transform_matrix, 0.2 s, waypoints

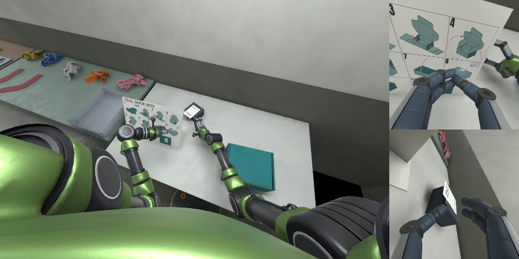R 614 98 886, 81 58 -10, 21 -13 97, 26, tips 0 -22 145, 12 21 147, -12 21 146. L 460 271 977, 65 -18 -74, -13 -98 13, 0, tips 0 4 144, 12 -5 146, -12 -4 146. Base. Camera 99 13 1668, 49 9 -86, 18 -98 0
right matrix: -0.545 0.215 0.810 0.614 0.805 -0.135 0.577 0.098 0.233 0.967 -0.100 0.886; gripper: 0.026; thumb: 0.000 -0.022 0.145; index: 0.012 0.021 0.147; middle: -0.012 0.021 0.146
left matrix: 0.747 -0.134 0.651 0.460 -0.017 -0.983 -0.183 0.271 0.664 0.126 -0.737 0.977; gripper: 0.000; thumb: 0.000 0.004 0.144; index: 0.012 -0.005 0.146; middle: -0.012 -0.004 0.146
base: 0.000 0.000 0.000

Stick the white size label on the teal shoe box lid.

right matrix: -0.547 0.218 0.808 0.619 0.804 -0.132 0.579 0.106 0.233 0.967 -0.103 0.866; index: 0.012 0.021 0.146
left matrix: 0.747 -0.134 0.651 0.460 -0.017 -0.983 -0.183 0.271 0.664 0.125 -0.737 0.977; thumb: 0.000 0.003 0.144; middle: -0.012 -0.002 0.146
